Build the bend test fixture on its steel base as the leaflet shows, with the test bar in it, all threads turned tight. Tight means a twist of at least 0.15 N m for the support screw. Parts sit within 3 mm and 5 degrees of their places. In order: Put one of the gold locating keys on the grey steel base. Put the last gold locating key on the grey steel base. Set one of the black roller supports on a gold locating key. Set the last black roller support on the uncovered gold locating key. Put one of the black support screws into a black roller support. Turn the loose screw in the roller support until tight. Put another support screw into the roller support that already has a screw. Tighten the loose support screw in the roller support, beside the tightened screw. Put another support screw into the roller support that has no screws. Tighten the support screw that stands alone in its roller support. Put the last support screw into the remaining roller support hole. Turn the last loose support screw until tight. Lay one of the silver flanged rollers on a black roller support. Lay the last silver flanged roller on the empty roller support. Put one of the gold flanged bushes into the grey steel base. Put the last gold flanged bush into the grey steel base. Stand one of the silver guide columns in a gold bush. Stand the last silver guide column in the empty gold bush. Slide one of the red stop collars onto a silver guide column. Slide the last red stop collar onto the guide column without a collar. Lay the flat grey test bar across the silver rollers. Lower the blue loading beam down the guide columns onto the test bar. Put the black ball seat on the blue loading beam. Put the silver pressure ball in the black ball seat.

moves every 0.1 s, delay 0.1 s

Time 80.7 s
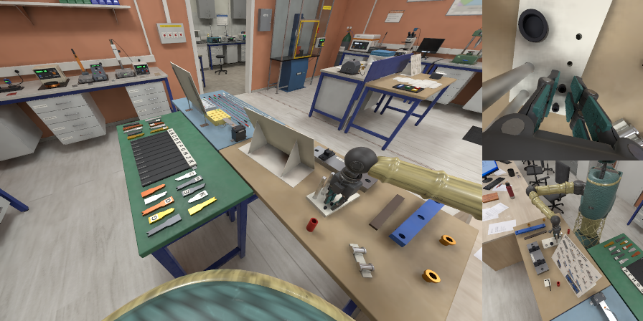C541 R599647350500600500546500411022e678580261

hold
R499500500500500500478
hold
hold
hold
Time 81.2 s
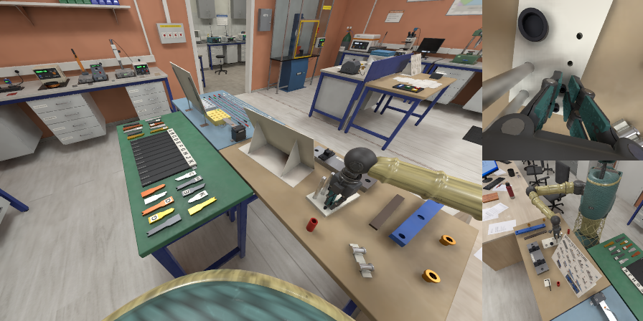C541 R599647350500600500546500411007e678580261

hold
hold
R500485500500501500500
R503472499500502500500
R513469498500506500500e504492488
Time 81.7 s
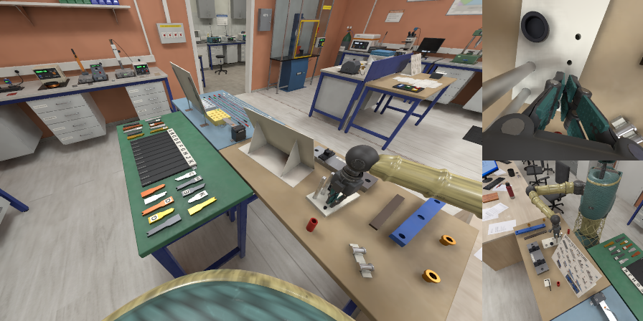C541 R599643350500600501545501411007e678579261

R524474501499512500500
R531482518499518500500
R531488536500522500500
R525491549500524499500
R520493555500525499500e488496532
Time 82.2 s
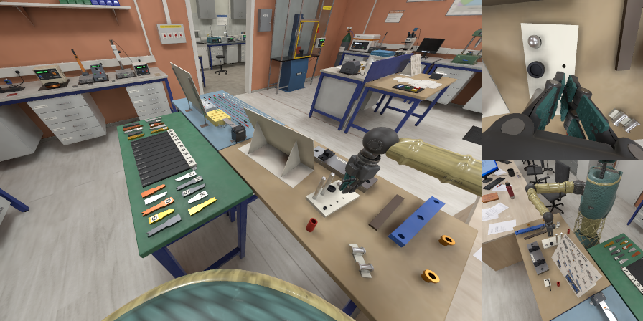C541 R615632363499600499511499401007e678574262

R516494557501526499500e485500537
R515494558501526499500e483500538
R514494559501525499500
R513495559501525499500
R513494559502526499500
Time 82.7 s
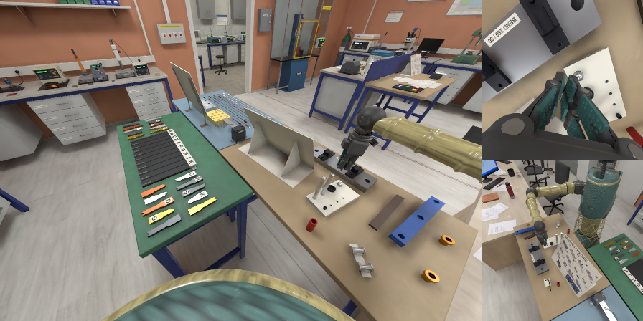C541 R623629391499600499468498405007e670573279

R513494559502526499500
R513494558501525498500e469500542
R513497557501525498500
R512507552501523499500
R510515544502519499500
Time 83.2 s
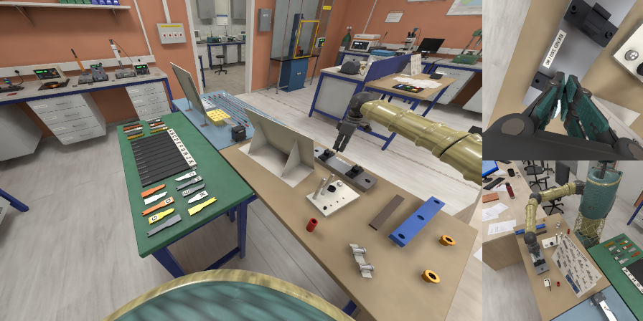C541 R631628425498600499425498433007e650573307

R507522531502513498500
R504524519501508498500
R501516508501504499500
hold
hold
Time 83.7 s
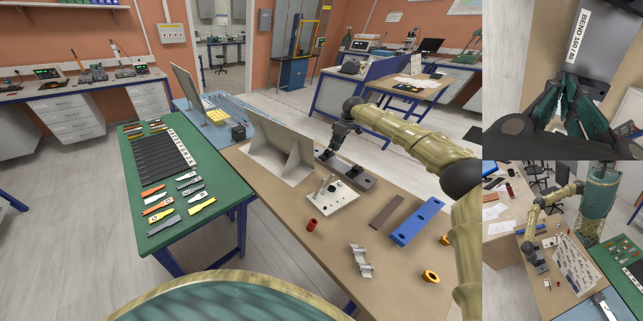C541 R634637434500600500417500445007e642577314

hold
hold
R499502500
R499503500
R499504500
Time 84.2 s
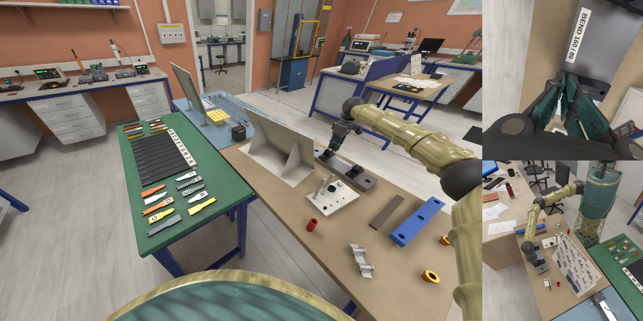C541 R634637434500600500417500445007e642577314

R499504500
R499504499
R499504499
R500505500
R500505500
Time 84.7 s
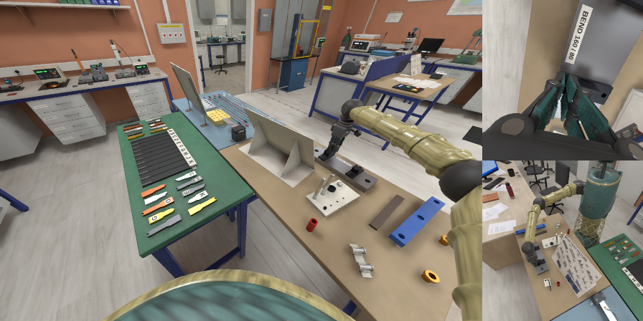C541 R633640434500600500417500445007e642578314

R499504500
R499504500
R499503500
hold
hold
R500501500500500500510
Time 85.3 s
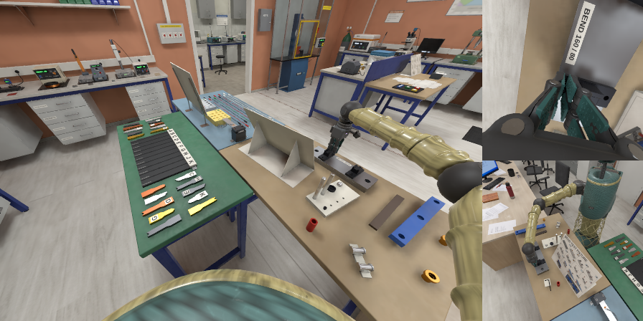C541 R633642434500600500417500445007e642579314

R500501500500500500507
hold
R499499500
R500499499
R501501498
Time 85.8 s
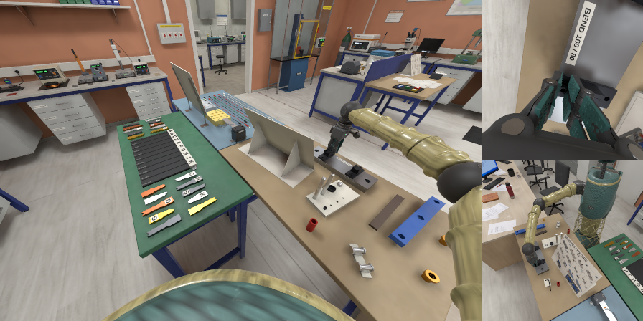C541 R633642434500600500417500445014e643579314

R500502497
R498501497
R500499492
R506499484
R510500483
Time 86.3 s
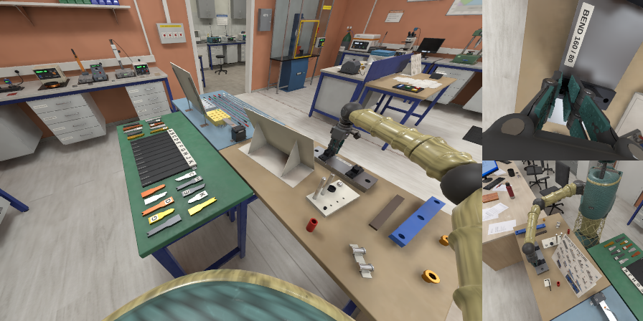C541 R634643432500600501417500445015e646579310

R509500491
R502499505
R493500516
R490500516
R491500507
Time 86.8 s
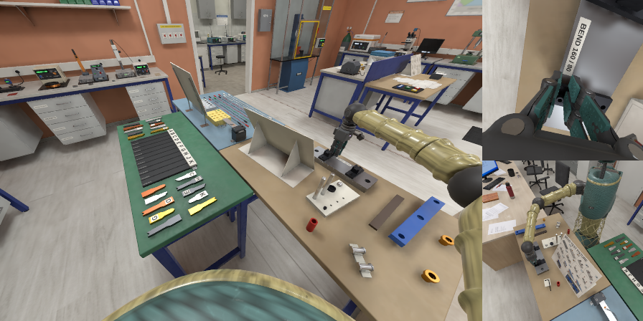C541 R636643432499600500417499444015e645579312

R498500494
R506499484
R510500483
R508500492
R502499505
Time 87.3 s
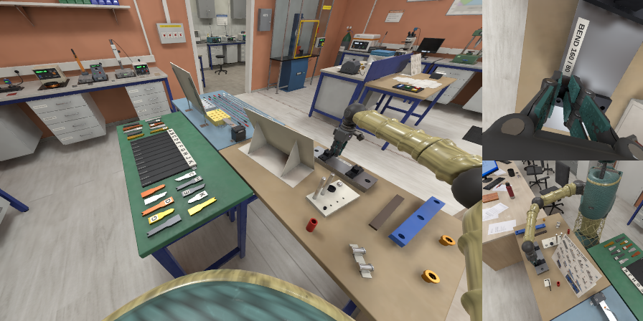C541 R637643429500600501417501445014e648579309

R493500516
R489500517
R490500507
R498499494
R506499484e516503485
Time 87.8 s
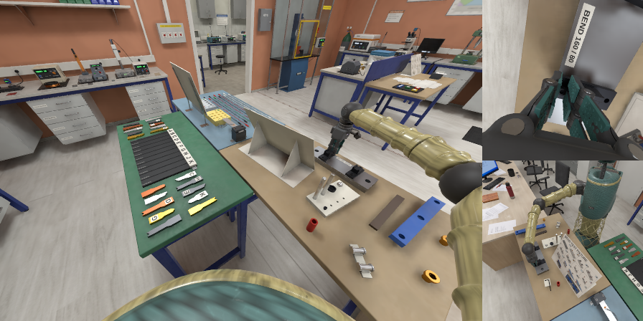C541 R634643433500600500417500445015e644579312

R510500483
R509500492
R503499504
R493500515
R490500516
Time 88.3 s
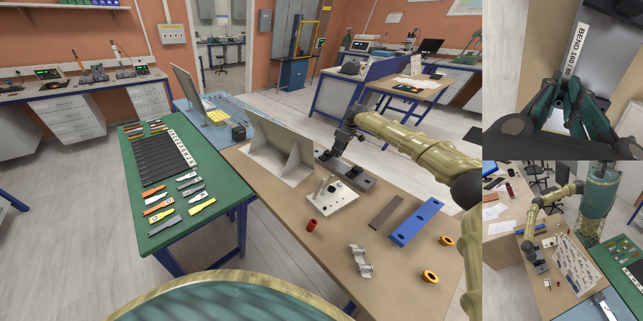C541 R636643431499600500417499444015e645581312

R491500507
R497500494
R506499484
R510500483
R508500492
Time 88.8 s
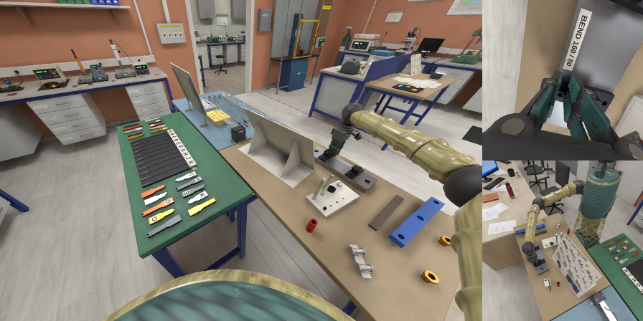C541 R635643431500600501417500445015e646580311

R502499505
R493499516
R489500517
R490500508
R497499494
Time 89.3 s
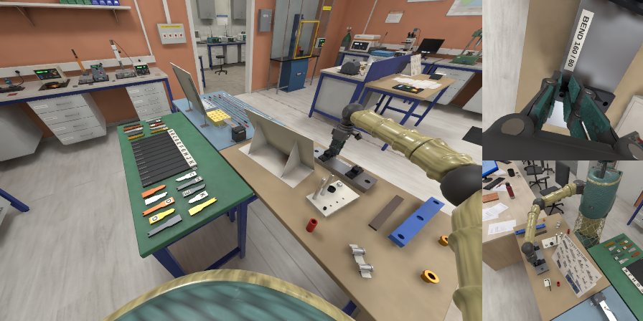C541 R635643433499600500417499444014e644580314

R506499484
R510500483
R508500493
R502499505
R493500516
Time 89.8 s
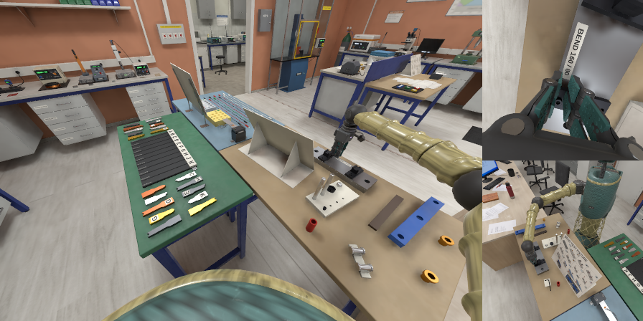C541 R637643429500600501417500445015e647580310

R489500516
R490499507
R497499495
R506499484
R510500482
